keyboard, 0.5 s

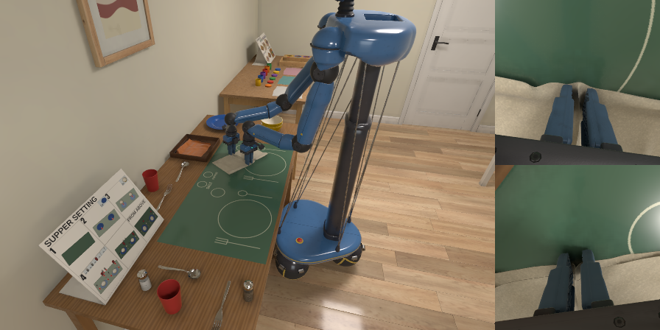R -102 945 1533, -1 100 1, 74 0 67, 14. L 2 946 1425, -1 100 0, -74 -1 -67, 15. Base. Camera 1719, 0 56 83, 100 1 0

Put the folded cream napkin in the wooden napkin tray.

R> x9 L> f1 x10
